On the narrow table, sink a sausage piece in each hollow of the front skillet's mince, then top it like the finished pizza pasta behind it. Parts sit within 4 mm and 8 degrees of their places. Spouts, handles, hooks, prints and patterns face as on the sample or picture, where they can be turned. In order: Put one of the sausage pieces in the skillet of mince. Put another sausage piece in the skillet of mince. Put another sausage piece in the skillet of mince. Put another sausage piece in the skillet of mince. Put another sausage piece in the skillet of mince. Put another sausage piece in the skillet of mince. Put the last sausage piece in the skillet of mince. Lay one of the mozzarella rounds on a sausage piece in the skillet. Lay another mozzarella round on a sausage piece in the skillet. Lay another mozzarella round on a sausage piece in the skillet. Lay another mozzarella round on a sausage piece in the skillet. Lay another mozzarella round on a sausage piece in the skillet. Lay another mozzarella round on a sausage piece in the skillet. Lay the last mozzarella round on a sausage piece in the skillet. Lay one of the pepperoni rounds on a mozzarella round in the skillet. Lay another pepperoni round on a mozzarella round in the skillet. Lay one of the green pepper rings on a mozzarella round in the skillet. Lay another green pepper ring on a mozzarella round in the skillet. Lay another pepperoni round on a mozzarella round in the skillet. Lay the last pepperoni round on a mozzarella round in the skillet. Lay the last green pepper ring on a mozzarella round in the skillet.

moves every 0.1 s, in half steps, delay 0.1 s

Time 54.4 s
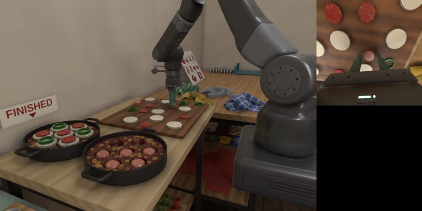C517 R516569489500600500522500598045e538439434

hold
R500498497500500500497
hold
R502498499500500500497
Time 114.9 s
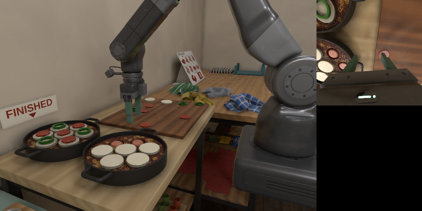C517 R480562428500600499527501596071e526430398

R538498596502504499500
R535498596503506500500
R535498596501506502500
R536498594500504500500
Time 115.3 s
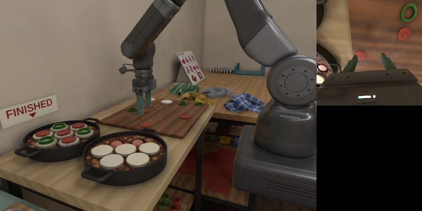C517 R487562450500600500531501595071e529432410

R536500594502504499500
R535500596502506499500
R536498594502506499500
R536498594501506502500
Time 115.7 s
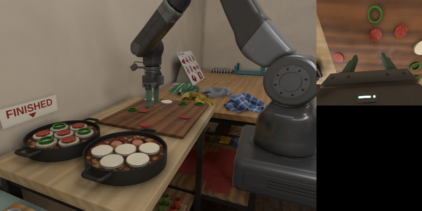C517 R495562472500600499535501594071e532436422

R535498593501506502500
R534500594502504499500
R534500594502504499500
R535502593500506500500
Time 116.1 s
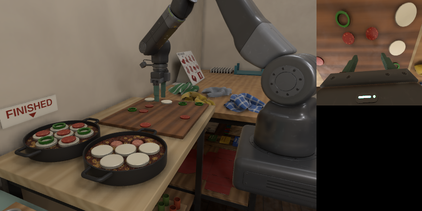C517 R503562493500600499538501592071e535441434

R532510583500506500500
R526518566503504500500
R517522543503502500500
R508524522
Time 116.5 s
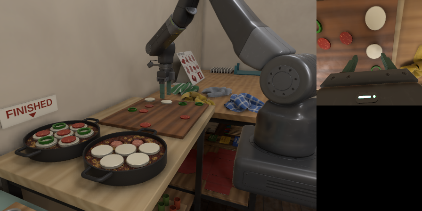C517 R509565510500600500542500591071e536449444

R504516507
hold
hold
hold
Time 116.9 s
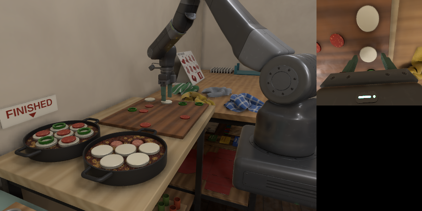C517 R510568512500600500542500591071e536450445

hold
hold
R499498496
R499498493
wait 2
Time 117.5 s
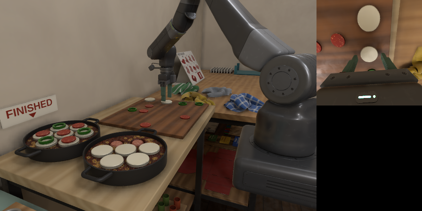C517 R510568512500600500542500591071e536450445

hold
R500508497500502500497
R500520497500502500496
R502520499
R502514499
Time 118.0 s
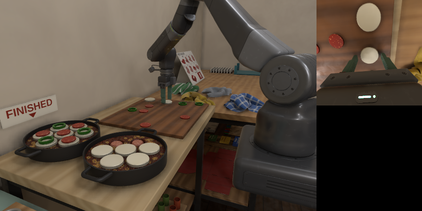C517 R510572512500600500543500591067e535452446

R500506497500500500497
hold
R500498497500498500497
hold
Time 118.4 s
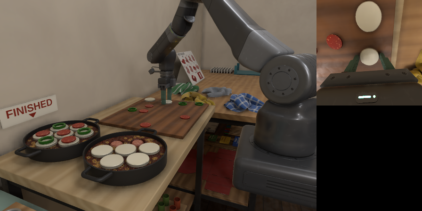C517 R510573512500600499542500591061e535453447

R502498499500500500497
hold
R502498499501500502497
hold
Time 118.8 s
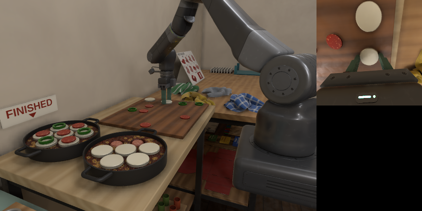C517 R510573512500600500542501591057e535453447

hold
R500498497
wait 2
R500482497
R501466494500502500500
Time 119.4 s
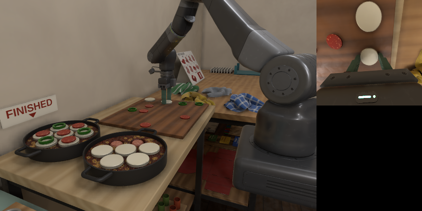C517 R510571512500600500542501591056e535452446

R497452477502508499500
R490448454500514500500
R484460425500516500500
R482478406500518500500
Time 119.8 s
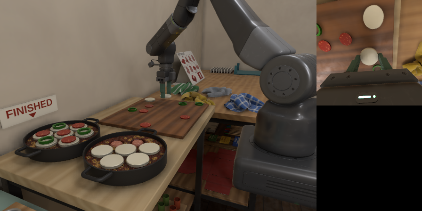C517 R508562502500600500550500587056e536443438

R480490397500518500500
R479496396500516500500
R479498396499516498500
R479498396499518498500
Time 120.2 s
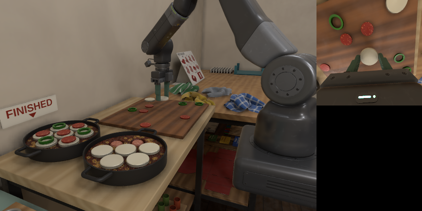C517 R503561480500600500561500579056e535435424

R479498396498518501500
R479498396498516501500
R480498397500516500500
R478498398500518500500
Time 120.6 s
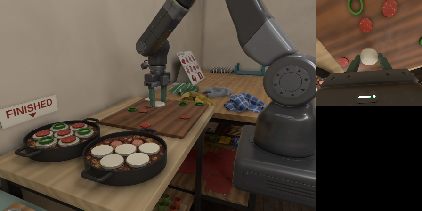C517 R498561457500600500571500570056e534430411

R478498398498518501500
R479498396498516501500
R479500396500516500500
R480498397500518500500
